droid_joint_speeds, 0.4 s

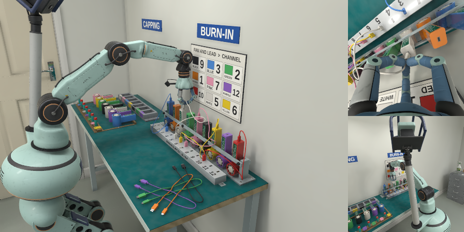R joints 3 39 55 -2 76 -32, 614 -47 191, 0 -5 -100, 87 49 -3, 3, tips 0 -10 133, 8 5 132, -8 5 133. Torso joints 208. Base. Camera -139 -1259 683, 46 81 -37, 87 -50 -1

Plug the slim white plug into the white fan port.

[-0.02, 0.00, 0.01, 0.00, -0.01, 0.02, 1.00, 0.000, 0.005, -0.004, -0.005, -0.004, -0.004, 0.011, -0.005, -0.006, 0.000, 0.000, 0.000, 0.000]
